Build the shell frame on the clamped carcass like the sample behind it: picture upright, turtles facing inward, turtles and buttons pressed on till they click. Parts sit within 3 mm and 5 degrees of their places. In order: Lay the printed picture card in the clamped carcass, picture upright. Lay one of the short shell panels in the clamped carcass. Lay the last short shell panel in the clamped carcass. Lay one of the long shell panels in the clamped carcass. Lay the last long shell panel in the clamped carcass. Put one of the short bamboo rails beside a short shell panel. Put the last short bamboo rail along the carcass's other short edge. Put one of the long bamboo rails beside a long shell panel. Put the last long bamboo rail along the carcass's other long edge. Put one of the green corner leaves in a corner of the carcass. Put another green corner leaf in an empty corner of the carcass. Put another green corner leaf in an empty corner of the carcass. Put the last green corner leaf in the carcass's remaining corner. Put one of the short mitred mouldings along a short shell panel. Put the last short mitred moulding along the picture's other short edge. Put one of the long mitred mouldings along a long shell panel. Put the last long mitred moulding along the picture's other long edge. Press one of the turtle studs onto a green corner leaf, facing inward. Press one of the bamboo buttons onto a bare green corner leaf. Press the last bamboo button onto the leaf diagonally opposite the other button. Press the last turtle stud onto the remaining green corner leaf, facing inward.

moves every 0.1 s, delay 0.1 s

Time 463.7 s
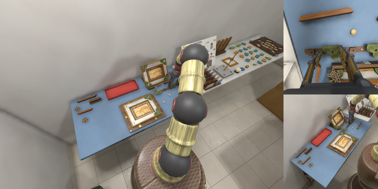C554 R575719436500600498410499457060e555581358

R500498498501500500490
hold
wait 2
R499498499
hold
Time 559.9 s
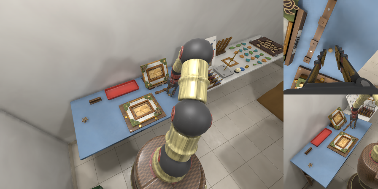C554 R563718412500600499583499444033e549569346

R500502499
hold
hold
R500498499500500500467
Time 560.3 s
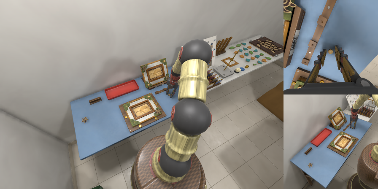C554 R563721412500600499583500444033e549570347

hold
hold
hold
hold
hold
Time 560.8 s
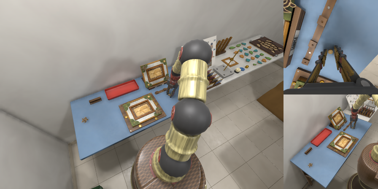C554 R563721412500600499583499444023e549570347

hold
hold
hold
hold
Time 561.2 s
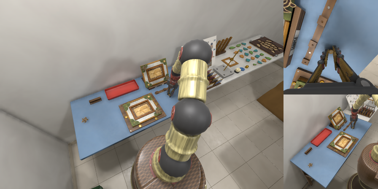C554 R563721412500600499583499444016e549570347

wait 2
R499493498
R498488497
R493480493
R485476486
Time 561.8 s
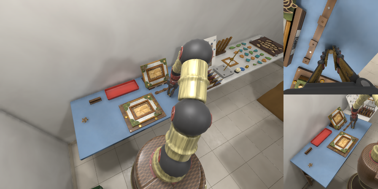C554 R563719411500600499583500444016e549568346

R474473475
R464474466
R457478460
R455485458
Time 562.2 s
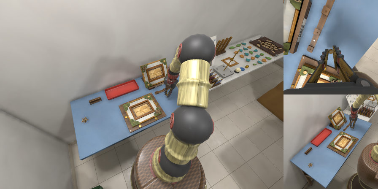C554 R553709403500600500583500444016e543559336

R454492458
R455497458
R455499458
R454499458500500501500
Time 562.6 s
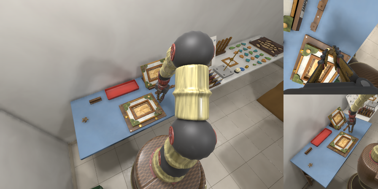C554 R535705386501600500583499444016e534551325

R454499457
R454499457
R454499458
R454499458
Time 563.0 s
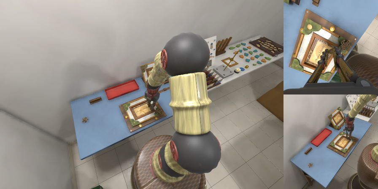C554 R517705370501600500583499444016e526547314

R455500458
R457500459
R462501464
R469502471
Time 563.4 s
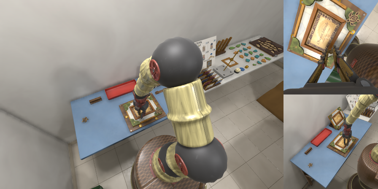C554 R498705353501600501583499444016e519545305

R480503482
R490504490
R497504497
R500503499
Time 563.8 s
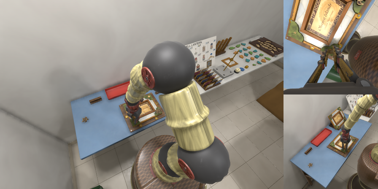C554 R489707345501600500583499444016e515545303

hold
hold
hold
hold
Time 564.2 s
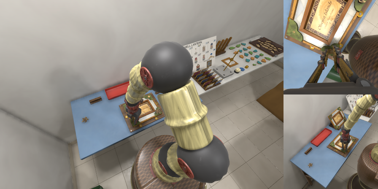C554 R489708344500600500583500444016e515545304

hold
R502499501
hold
R502499500
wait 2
R501502499
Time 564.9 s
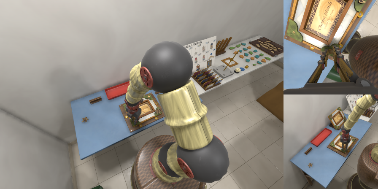C554 R489708345500600500583500444016e515546304

R500504499
R499505499
R499504499
R501503499
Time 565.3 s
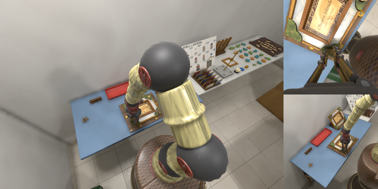C554 R488710344500600500583499444016e513547305

R501502500
R501503500
R501504500
R501505500
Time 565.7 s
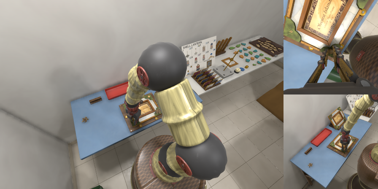C554 R488711344500600500583500444016e513548307

R501507500
R501508500
R501509500
hold
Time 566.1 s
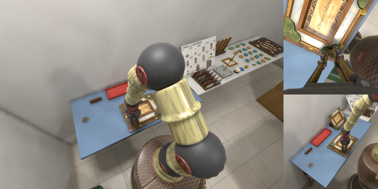C554 R488712345500600500583500444016e511548308

hold
R502505500
R502502500
R502499500
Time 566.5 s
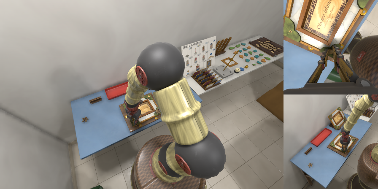C554 R488712345500600500583500444015e512548308

R502497500
hold
R501496500
hold
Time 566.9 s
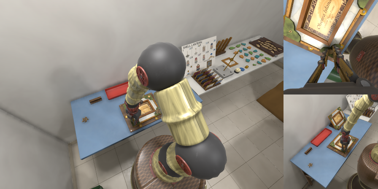C554 R488712344500600500583500444015e513548307

hold
R501498500
R501499500500500500510
hold
hold
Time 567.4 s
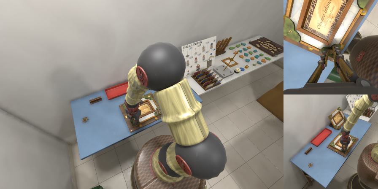C554 R488712344500600500583500444015e512548307

hold
R502499499
hold
hold
